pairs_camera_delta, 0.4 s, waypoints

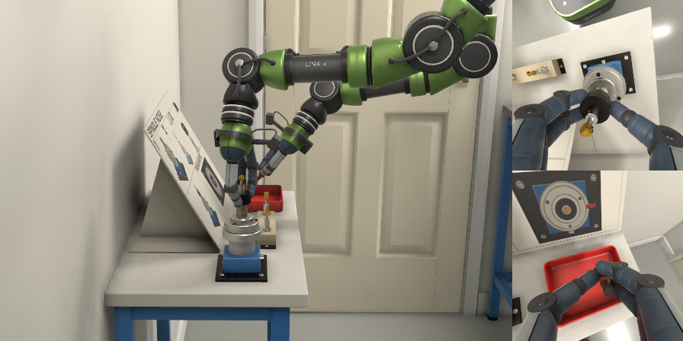R 23 -2 1905, -57 65 50, 25 -45 86, 0, tips 0 -7 145, 12 7 146, -12 10 147. L -29 47 1497, 6 89 44, -31 44 -84, 23, tips 0 20 144, 12 -20 146, -12 -20 146. Base. Camera 626, 0 -96 -28

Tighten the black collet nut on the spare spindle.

R: position x=+0 y=+0 z=+0 rotation rx=-0.2 ry=+0.2 rz=+0.0 thumb thumb_x=+0 thumb_y=+4 thumb_z=-1 index index_x=+0 index_y=-2 index_z=-1 middle middle_x=+0 middle_y=-6 middle_z=-2 | L: position x=-1 y=+0 z=+1 rotation rx=-0.2 ry=+53.6 rz=+16.6 grip=-14 thumb thumb_x=+0 thumb_y=-32 thumb_z=-18 index index_x=+0 index_y=+28 index_z=-13 middle middle_x=+0 middle_y=+27 middle_z=-12 | base forward=+0 left=+0 turn_left=+0.0
